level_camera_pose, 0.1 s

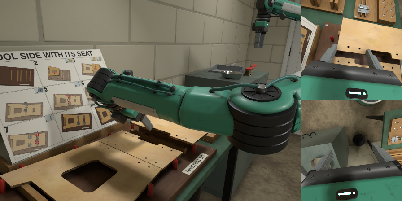R 580 18 1205, 0 100 0, -59 0 -81, 110. L -30 272 678, 42 71 56, 80 1 -60, 79. Base. Camera 338, 1 27 96, 100 -4 0
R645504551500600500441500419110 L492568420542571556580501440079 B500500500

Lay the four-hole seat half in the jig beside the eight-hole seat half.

L492569419542570557580500441069
